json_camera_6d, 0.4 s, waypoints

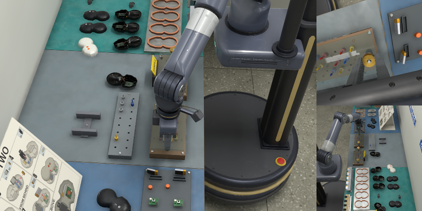R 28 99 1298, -1 68 74, -4 74 -68, 25. Base. Camera 1902, 0 -67 -74
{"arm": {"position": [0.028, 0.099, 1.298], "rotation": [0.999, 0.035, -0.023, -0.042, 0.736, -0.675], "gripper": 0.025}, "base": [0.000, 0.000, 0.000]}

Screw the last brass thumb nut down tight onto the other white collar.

{"arm": {"position": [0.028, 0.100, 1.299], "rotation": [0.593, 0.591, -0.547, -0.805, 0.434, -0.404], "gripper": 0.000}, "base": [0.000, 0.000, 0.000]}
